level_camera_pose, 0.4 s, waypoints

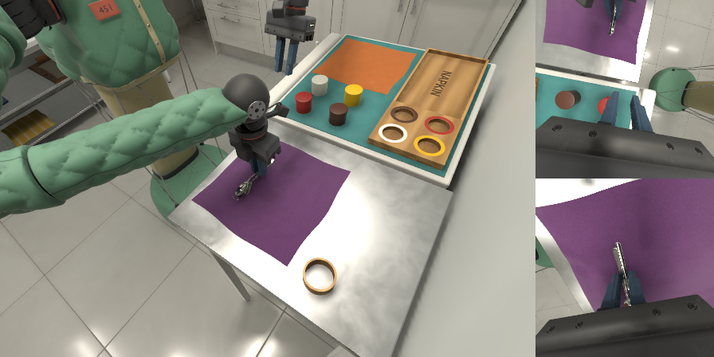R -74 511 415, -1 100 0, 80 1 -60, 14. L 2 380 634, -20 94 -27, -80 0 60, 22. Camera 532, -8 80 60, 99 10 0
R481628354499600500580501440014 L501595408480594473420500560022

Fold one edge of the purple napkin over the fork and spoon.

R481622354499600500580501440014 L498598405
